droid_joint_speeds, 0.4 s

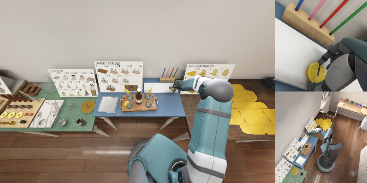R joints -29 54 91 -4 0, 616 327 27, 1 1 -100, 87 49 2, 30, tips 13 14 124, 17 75 125, 6 45 78. Torso joints 674. Base. Head 44 57. Camera -10 222 792, 38 38 -84, 70 -71 0

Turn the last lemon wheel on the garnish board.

[0.00, 0.00, 0.00, 0.00, 0.00, 0.59, -0.001, -0.022, 0.000, -0.002, 0.021, 0.001, 0.000, 0.000, 0.000, 0.000, 0.000, 0.000, 0.000, 0.00, 0.00]
